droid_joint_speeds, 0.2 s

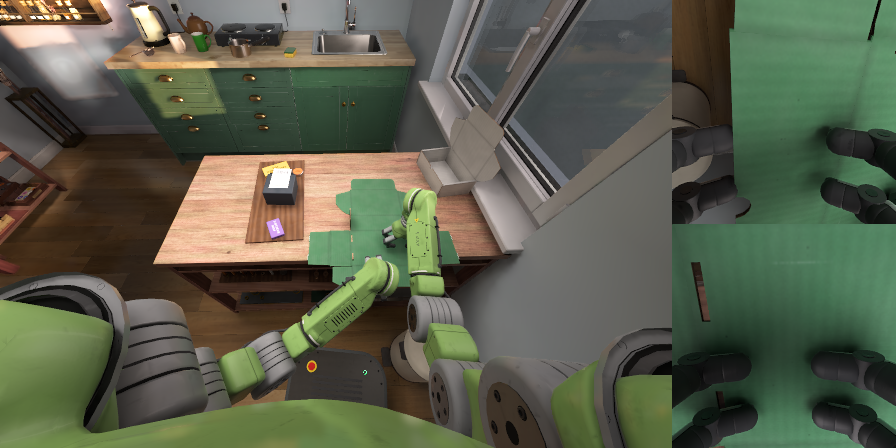R joints -1 5 34 64 137 124 41, 548 -189 778, 6 1 -100, -10 99 1, 33, tips 19 -26 127, 18 24 128, -18 25 129, -18 -25 129. L joints -50 -12 31 87 133 107 22, 402 -99 777, 37 -9 -93, 92 16 35, 51, tips 18 32 130, 18 -35 131, -18 -37 131, -18 32 131. Torso joints 682. Base. Camera 98 7 1518, 57 5 -82, 9 -100 0

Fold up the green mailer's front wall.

[0.00, 0.00, 0.00, 0.00, 0.00, 0.00, 0.00, 0.69, 0.000, 0.000, 0.000, 0.000, 0.000, 0.000, 0.000, 0.000, 0.000, 0.000, 0.000, 0.000, 0.05, 0.01, 0.15, 0.03, -0.10, 0.24, -0.20, 0.69, 0.000, 0.000, 0.000, 0.000, 0.000, 0.000, 0.000, 0.000, 0.000, 0.000, 0.000, 0.000, 0.000, 0.000, 0.000, 0.00]
